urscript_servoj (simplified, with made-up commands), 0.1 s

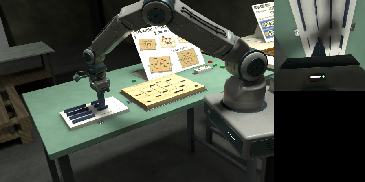R joints -5 49 -39 89 36 55 -66, 597 -200 39, 0 0 -100, 35 -94 0, 1. Torso joints 518. Base. Camera 554 857 517, -10 -92 -38, -98 15 -10
servoj([-0.0817, 0.8505, -0.6800, 1.5502, 0.6196, 0.9628, -1.1544])
rq_move(253)
set_torso([0.518])
set_base([0.000, 0.000, 0.0000])

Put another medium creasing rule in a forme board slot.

servoj([-0.0854, 0.8367, -0.6864, 1.5472, 0.6095, 0.9775, -1.1476])
rq_move(255)
set_base([0.000, 0.000, -0.0004])
